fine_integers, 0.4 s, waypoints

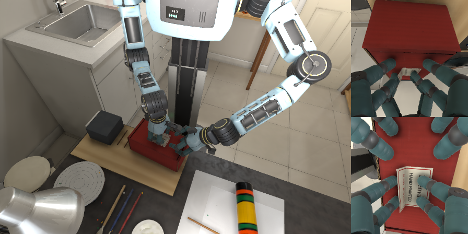R 384 -30 119, -12 2 -99, 97 -20 -12, 28, tips 18 -25 131, 19 20 130, -19 19 130, -19 -21 131. L 406 46 128, -11 -70 -71, 98 -17 1, 39, tips 18 27 131, 19 -28 131, -19 -28 131, -19 28 131. Base. Camera 827 102 785, -64 -11 -76, -21 98 4
38426,-3005,11924,-23648,-19229,1183,2809,1831,-2476,13132,1857,1953,12974,-1857,1875,12971,-1857,-2106,13145,40592,4564,12756,19301,16110,-7892,3889,1831,2720,13081,1857,-2789,13089,-1857,-2803,13107,-1857,2765,13082,0,0,0

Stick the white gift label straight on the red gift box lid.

39370,-3386,13099,-24553,-19969,-238,3392,1831,-2659,13112,1857,2197,13031,-1857,2153,13043,-1857,-2223,13003,40471,4598,12181,19315,16226,-7998,4619,2047,3463,13214,1857,-2846,13091,-1857,-2816,13069,-1857,2786,13076,-6,-1,-1
